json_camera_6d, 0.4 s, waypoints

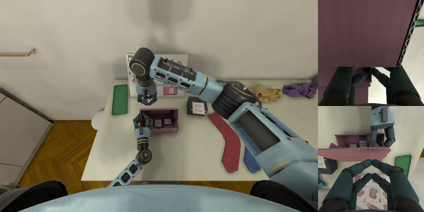R -52 -28 554, 0 51 86, -100 1 0, 0, tips 19 -5 131, 19 8 130, -19 8 131, -19 -5 131. L -99 58 655, -12 -82 55, -99 14 0, 0, tips 18 6 130, 19 -7 130, -19 -7 130, -19 5 130. Base. Head 0 54. Camera 1466, 0 -58 -81
{"right": {"position": [-0.052, -0.028, 0.554], "rotation": [0.008, 0.863, -0.506, -1.000, 0.008, -0.001], "gripper": 0.000, "thumb": [0.019, -0.005, 0.131], "index": [0.019, 0.008, 0.130], "middle": [-0.019, 0.008, 0.131], "ring": [-0.019, -0.005, 0.131]}, "left": {"position": [-0.099, 0.058, 0.655], "rotation": [0.075, 0.549, 0.833, -0.990, 0.142, -0.004], "gripper": 0.000, "thumb": [0.018, 0.006, 0.130], "index": [0.019, -0.007, 0.130], "middle": [-0.019, -0.007, 0.130], "ring": [-0.019, 0.005, 0.130]}, "base": [0.000, 0.000, 0.000], "head": [-0.002, 0.950]}

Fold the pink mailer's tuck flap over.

{"right": {"position": [-0.052, 0.004, 0.555], "rotation": [0.035, 0.879, -0.475, -0.999, 0.027, -0.024], "gripper": 0.000, "thumb": [0.019, -0.003, 0.130], "index": [0.019, 0.005, 0.129], "middle": [-0.019, 0.004, 0.129], "ring": [-0.019, 0.000, 0.129]}, "left": {"position": [-0.099, 0.058, 0.655], "rotation": [0.078, 0.545, 0.835, -0.990, 0.142, -0.001], "gripper": 0.000, "thumb": [0.018, -0.013, 0.120], "index": [0.019, 0.026, 0.105], "middle": [-0.019, 0.027, 0.103], "ring": [-0.019, -0.025, 0.109]}, "base": [0.000, 0.000, 0.000], "head": [-0.002, 0.950]}
